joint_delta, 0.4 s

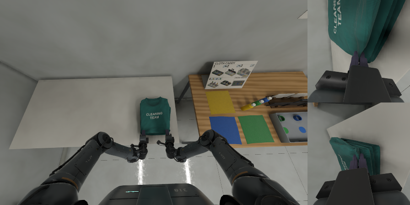R joints 35 12 -147 68 52 -66 -170, 306 -125 79, 77 0 -64, -64 -1 -77, 7. L joints 36 7 -147 67 44 -71 17, 306 88 79, 77 2 -64, -64 0 -77, 7. Torso joints 741. Base. Camera 216 -2 1048, 36 -1 -93, -3 -100 0

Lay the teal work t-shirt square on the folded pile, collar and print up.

R491499502493505503495498 L488498502489508505492497 B500500500
